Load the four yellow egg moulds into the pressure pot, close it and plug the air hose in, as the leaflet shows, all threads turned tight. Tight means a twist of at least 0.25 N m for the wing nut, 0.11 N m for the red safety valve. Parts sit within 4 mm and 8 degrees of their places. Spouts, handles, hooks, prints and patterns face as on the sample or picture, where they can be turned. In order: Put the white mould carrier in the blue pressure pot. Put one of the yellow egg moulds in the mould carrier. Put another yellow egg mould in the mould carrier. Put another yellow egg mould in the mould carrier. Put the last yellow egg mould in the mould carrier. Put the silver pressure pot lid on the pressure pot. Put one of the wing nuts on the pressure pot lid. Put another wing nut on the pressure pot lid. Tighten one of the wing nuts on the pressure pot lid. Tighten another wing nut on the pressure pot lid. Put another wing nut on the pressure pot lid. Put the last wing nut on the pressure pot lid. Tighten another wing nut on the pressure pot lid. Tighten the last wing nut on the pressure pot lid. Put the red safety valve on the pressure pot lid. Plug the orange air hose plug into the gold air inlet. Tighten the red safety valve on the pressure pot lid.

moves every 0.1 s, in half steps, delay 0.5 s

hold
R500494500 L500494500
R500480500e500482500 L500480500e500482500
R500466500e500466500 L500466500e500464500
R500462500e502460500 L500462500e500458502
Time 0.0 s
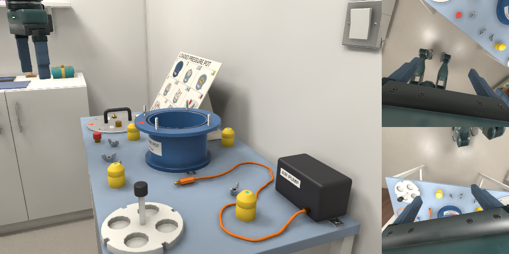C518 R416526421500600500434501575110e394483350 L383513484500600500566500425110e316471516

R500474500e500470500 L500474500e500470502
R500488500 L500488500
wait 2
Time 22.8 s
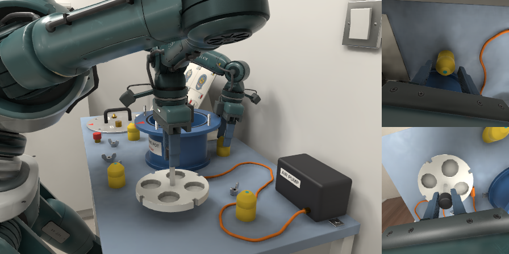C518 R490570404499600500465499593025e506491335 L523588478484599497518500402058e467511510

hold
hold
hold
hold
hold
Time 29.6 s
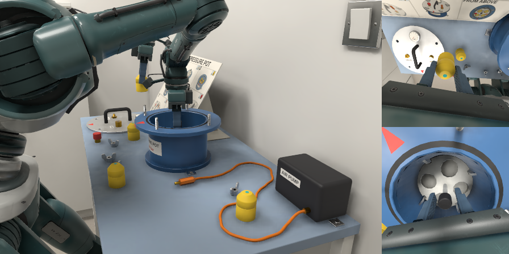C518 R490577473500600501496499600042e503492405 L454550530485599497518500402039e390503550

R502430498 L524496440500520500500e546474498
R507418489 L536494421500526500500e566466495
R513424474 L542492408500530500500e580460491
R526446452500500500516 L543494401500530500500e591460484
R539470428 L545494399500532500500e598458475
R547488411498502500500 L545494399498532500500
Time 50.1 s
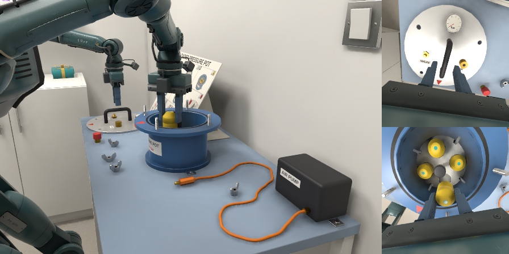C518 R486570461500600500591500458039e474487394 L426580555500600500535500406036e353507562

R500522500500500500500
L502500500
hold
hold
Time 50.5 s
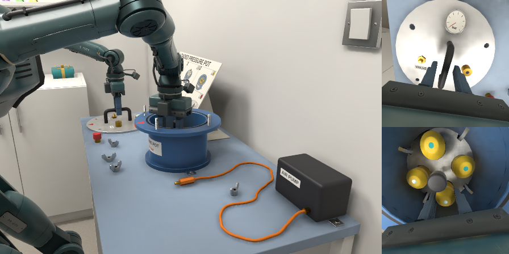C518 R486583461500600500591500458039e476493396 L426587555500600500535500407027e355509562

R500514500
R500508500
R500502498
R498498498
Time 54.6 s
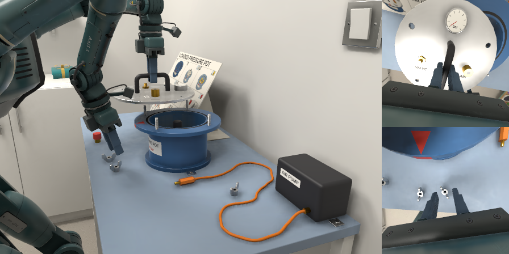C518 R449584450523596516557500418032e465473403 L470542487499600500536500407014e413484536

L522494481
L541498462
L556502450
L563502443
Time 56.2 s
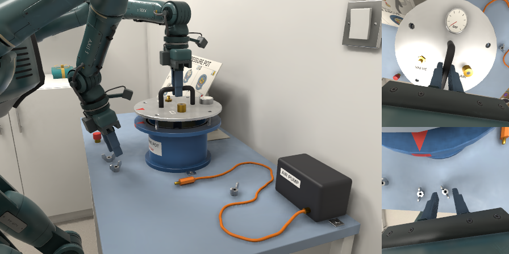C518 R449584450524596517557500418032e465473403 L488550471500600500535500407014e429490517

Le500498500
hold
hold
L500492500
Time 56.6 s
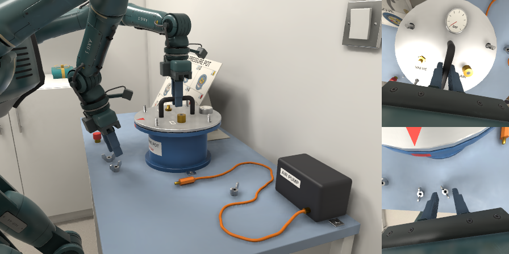C518 R449584450524596517557500418032e465473403 L488556471499600500536500407014e430493517

hold
hold
hold
hold
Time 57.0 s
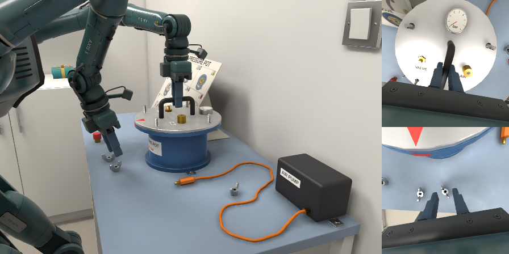C518 R449584450524596517557500418032e465473403 L488556471500600500536500407014e430492517

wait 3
L498492500500500500520
L498500500
hold
L498506500
hold
R500500500500490498500 L500496498
R500500500497472496500 L500486498
R502500500494452497500e492486497 L500462498
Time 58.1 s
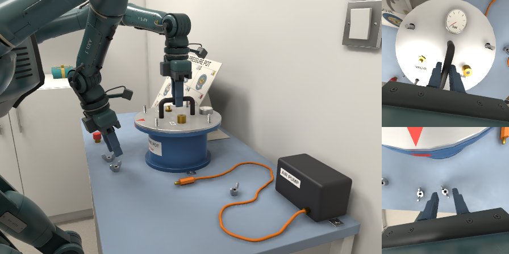C518 R449583450524596517557500418032e465473403 L488556471500600500536500407027e430492517

R500500502491434495500e499490490 L498434500
R499500504491426495500e518514471 L490422503500492500500
R497500504491422495500e534532455 L477430509498482500500
R498500502491422493500e532534455 L456454518496468501500
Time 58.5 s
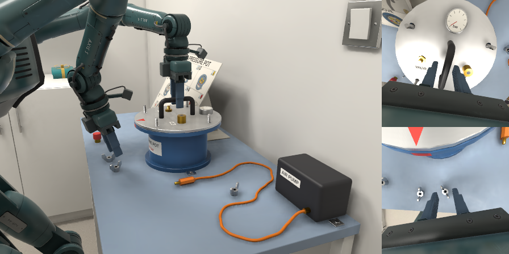C518 R449584450524596517559500419032e465473403 L488556471500600500536500407034e430492517

R498500502491422493500e525528462 L433478527496454501500
R498500502491422493500e516518472 L414500536494440503500
R498500502491422493500e513520478 L404514539492432503500
R498500500489422493500 L400522540492428501500
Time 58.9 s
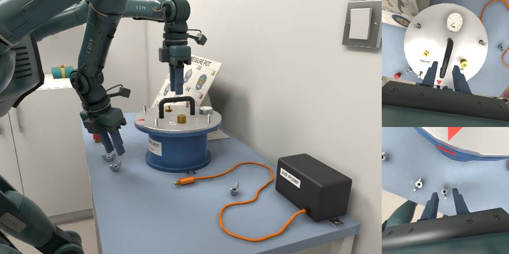C518 R449584450518596522590493457032e468474398 L487543471500600500539500408034e427485518

R498500500489422493500e499498496 L400524540492426501500
R498500500491422493500e507510489 L408536537492426503500e421498561
R498500498491422495500 L422552533492426503500
R500502498491422495500 L437572525492426503500
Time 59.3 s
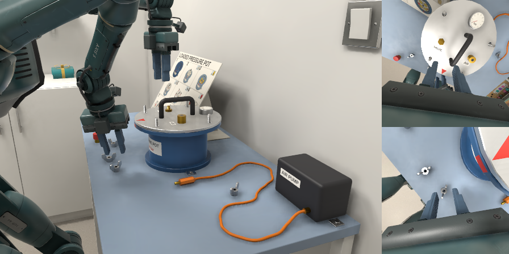C518 R449584450510597523598487512032e472479391 L472539477500600496569498427034e415481532

R502502498491422493500 L446590521492426503500
R500500498491422493500 L456600518494428503500e477530525
R502500498489420493500 L458604518494426501500e481532521
R500500500489420493500 L462598515494428501500e485536520
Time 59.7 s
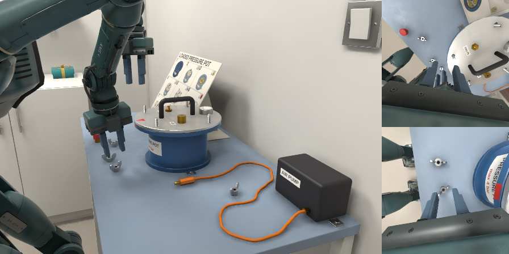C518 R448584451504598520581485557032e472480390 L454544485502600492594496466034e402480543

R500500500491422493500 L464588515492434501500e481552525
R502500498491422493500 L471570512494448501500e483556522
R504502497491422493500 L481548509498466500500e486542518
R502500498491430495500 L491524505500482500500e495520507
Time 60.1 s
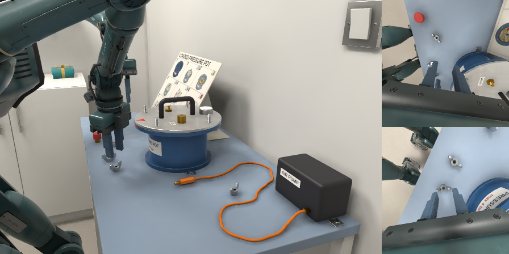C518 R448584450498599513531488594032e473481391 L442564490506599489597497525034e393487552

R502500498493444495500 L496508503
R502500498496464497500
L500500500
R500500500500496500500
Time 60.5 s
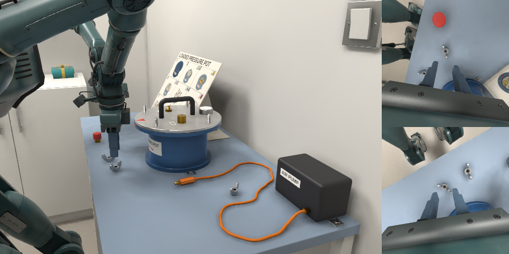C518 R449584450498600505475495597032e473483394 L435581493510599488578500562034e390497556

hold
hold
R500508502500490500500
R498518502500474500500
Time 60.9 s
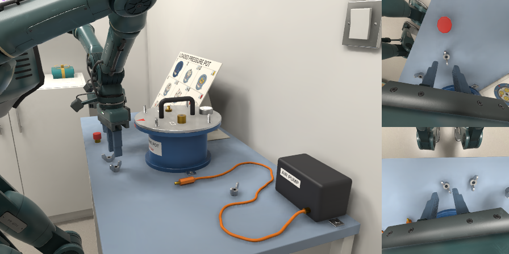C518 R449584449500600500443500582032e473483395 L434583493511599488575500566034e390498556

R496534503500468500500
R496550503500472500500
R498552502500482500500
R498538502500492500500
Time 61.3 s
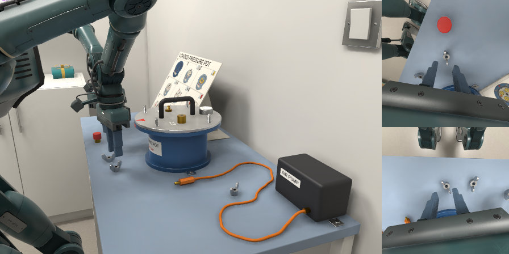C518 R449585449500600501441500581032e473484395 L434583493511599489575500566034e390498556

R500522502500498500500
hold
hold
R500500498500500500479
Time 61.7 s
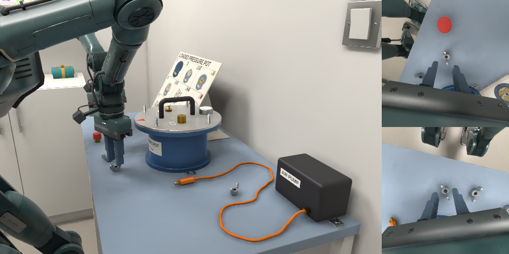C518 R448594450500600500426500568032e474490399 L434583493511599489575500566034e390498556

hold
R500500500
hold
hold
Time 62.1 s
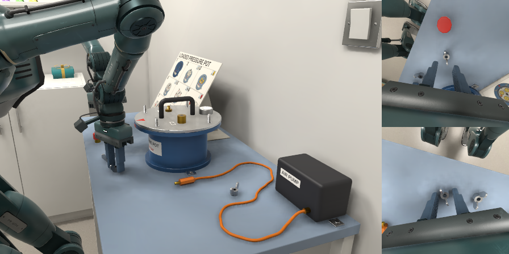C518 R448597450500600500426500567032e474492400 L434583493511599489575499566034e390498556

R500500500500500500493
hold
hold
L500500500501484504500
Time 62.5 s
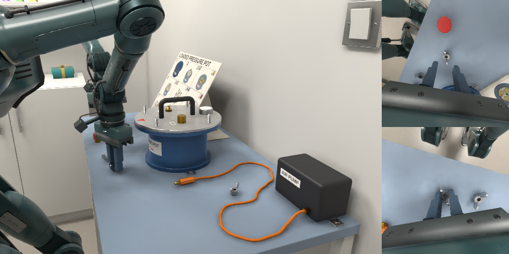C518 R448597450500600500426500567017e474492400 L434583493511599489575500566034e390498556

L500502500503466506500
L500502500503450510500
L500500500506438511500e528494486
L502500502506430513500
L500502500506430513500
L500502500505442509500
L498500498503458508500e517494490
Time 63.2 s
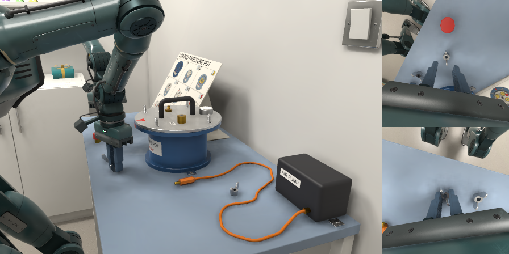C518 R448597450500600500426500567017e474492400 L434583493509599491564501577034e392498555

L500500500503476504500
hold
hold
hold
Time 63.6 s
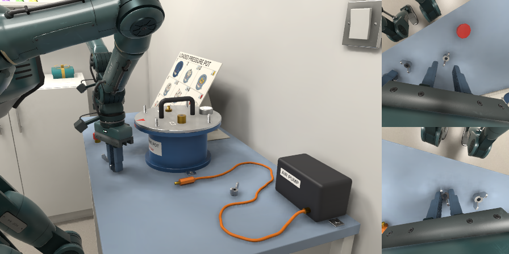C518 R448597450500600500426500567017e474492400 L434584493502600498520501598034e398498552

L500512500
L500526502
L500544502
L500552502
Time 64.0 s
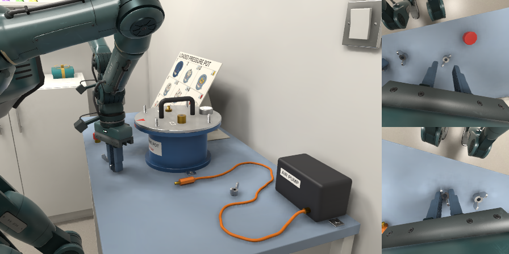C518 R448597450500600500426500567017e474492400 L434584493500600500505500600034e399497551

L498548500
L498534500
L500518500
hold
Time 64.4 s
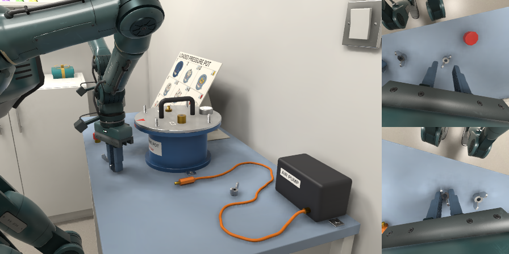C518 R448597450500600500426500567017e474492400 L435587494500600500506500600034e400500551

L500500500
L500498500500500500477
hold
L500500500
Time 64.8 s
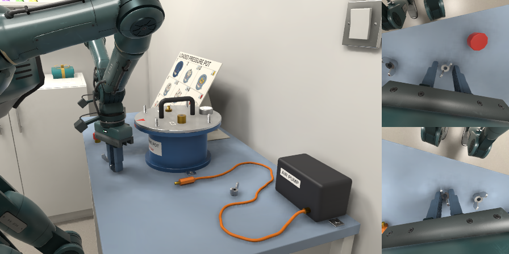C518 R448597450500600500426500567017e474492400 L434596494500600500506500600034e402504551

hold
hold
hold
L500500500498500500494
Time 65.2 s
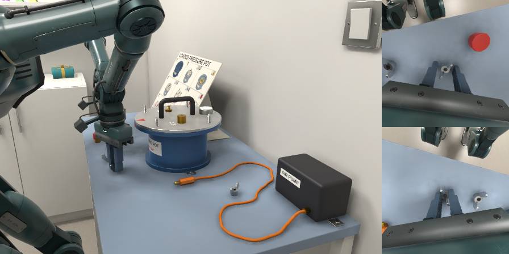C518 R448597450500600500426500567017e474492400 L434596494500600500506500600030e402504551

hold
L500500500500500500500
hold
hold
hold
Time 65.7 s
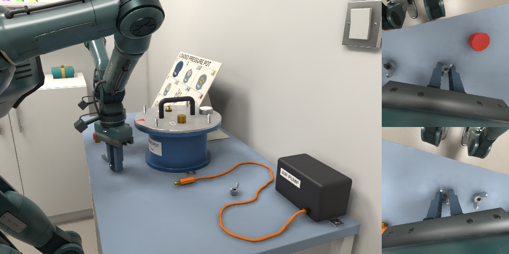C518 R448597450500600500426500567017e474492400 L434596494500600500506500600016e402504551

hold
R500486500e496486501 L502488500
R500468500 L504470499500498500500
R500442500 L516446502500492500500
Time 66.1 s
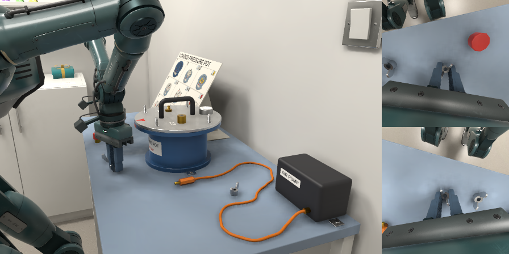C518 R448597450500600500426500567017e474492400 L434596494500600500506500600016e402504551

R500418498 L533426502500486500500e494458497
R506400497 L553414503500478500500e501452490
R514394498498502500500 L565410503500470500500e508454485
R534400497498504500500 L571410505500466500500e513460480
R559408500500504500500 L573410504500466500500e517462478
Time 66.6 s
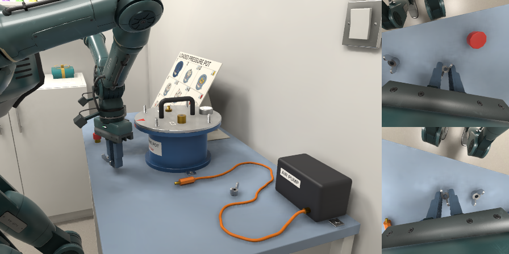C518 R448590450500600500426500567017e474488398 L436590494500600500503500600016e401501551

R579420500500506500500 L573410504500468500500e521464473
R587432499500508500500 L573412504500468500500e522464471
R587442499500508500500 L575416506500466500500
R581446499500508500500 L582422507500466500500
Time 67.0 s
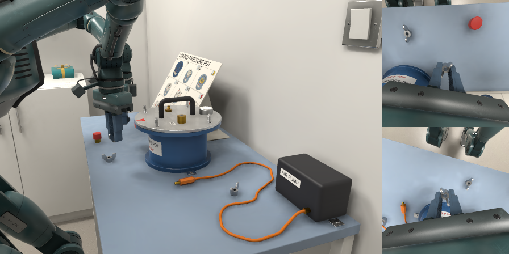C518 R452569450500600500427500568017e471477388 L448572494500600500484500599016e402492548

R559462500 L594446508502466500500
R536476499 L604472508502464500500
R516490500500502498500 L604496506500468500500
L598508507500472498500
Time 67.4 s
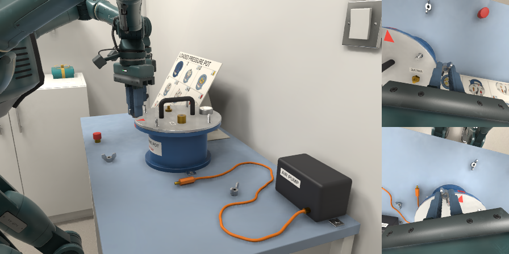C518 R469554449500600500430499572017e471474378 L464553495500600500461500592016e407485542

R500500500 L571512505502480498500
L545510504502486498500
R500500500 L521506503
hold
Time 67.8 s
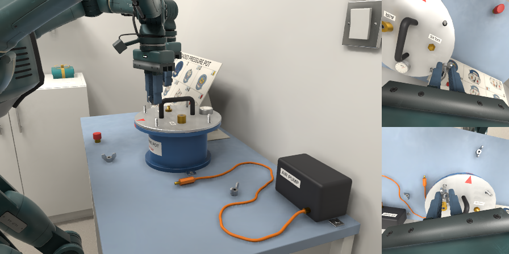C518 R478548448499600500432499573017e471474377 L481545496499600500442500581016e415483534

hold
hold
R500510500 L500510500
R500522500500500502500 L502522498
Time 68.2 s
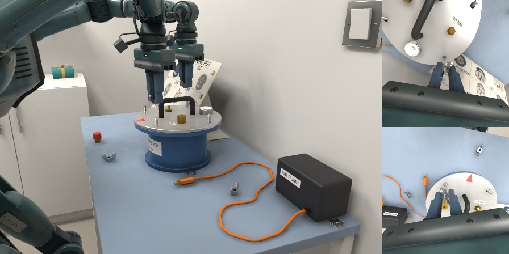C518 R478548448500600500432500574017e470474376 L495547497500600500431500573016e425488524

R502534500e505510507 L502534498
R502538502500500502500 L502538498
R500534502 L500534500
R500528500 L500528500
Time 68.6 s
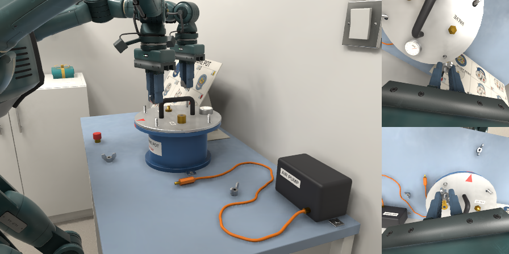C518 R478549448500600500432500574017e471474377 L495548497500600500431500573016e425488524

R500524500 L500526500
R500524500 L500526500
R500524500 L500524500
R500522502 L500520500
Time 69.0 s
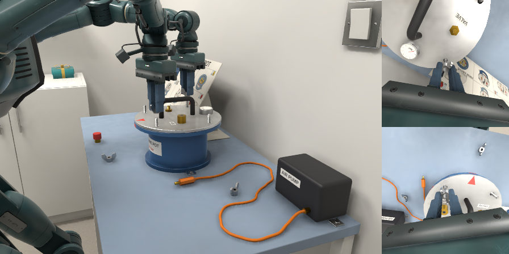C518 R478556449499600500432499574017e472477378 L495555496500600500431500573016e426492524

R500514502 L500514500
hold
hold
R500500500500500500500 L500500500
